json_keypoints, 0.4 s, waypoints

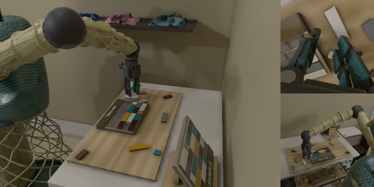R 645 79 74, -1 0 -100, 77 64 -1, 36. Base. Camera 835 -987 617, -12 88 -46, 99 13 -2
{"arm": {"points": [645.8, 79.3, 193.7, 623.2, 61.0, 74.0, 665.9, 96.6, 73.4]}, "base": [0.0, 0.0, 0.000]}

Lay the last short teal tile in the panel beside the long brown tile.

{"arm": {"points": [631.8, 185.1, 193.4, 619.9, 159.8, 73.4, 641.2, 211.1, 73.3]}}
